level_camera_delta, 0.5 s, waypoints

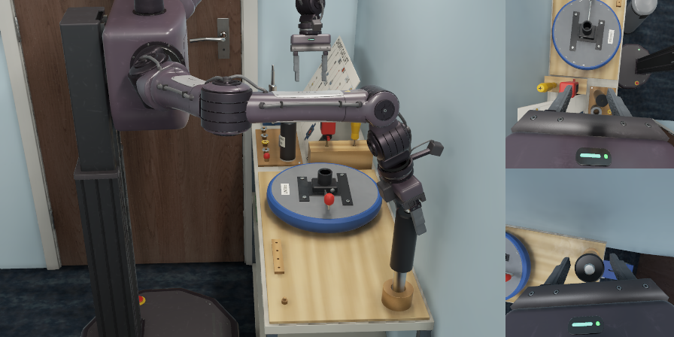R 329 797 1187, 33 94 10, 28 0 -96, 76. L 163 735 1818, 1 94 -33, -100 0 -3, 66. Base. Camera 1035, 0 50 87, 100 0 0

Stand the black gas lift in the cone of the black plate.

R498531501500500500500 L500500500500500500500 B500500500
